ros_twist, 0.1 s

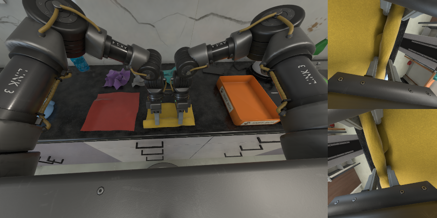R 381 -99 24, -47 0 -88, 88 -3 -47, 26. L 382 15 24, -47 0 -88, -88 1 47, 26. Base. Head -3 56. Camera 121 -4 518, 56 -3 -83, -5 -100 0

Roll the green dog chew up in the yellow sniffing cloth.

right_twist: {linear: {x: 0.000, y: 0.000, z: 0.000}, angular: {x: 0.00, y: 0.00, z: 0.00}}
right_gripper: {position: 0.024}
left_twist: {linear: {x: 0.000, y: 0.000, z: 0.000}, angular: {x: 0.04, y: -0.01, z: 0.00}}
left_gripper: {position: 0.023}
cmd_vel: {linear: {x: 0.000, y: 0.000}, angular: {z: 0.00}}
head: {pan: 0.00, tilt: 0.00}
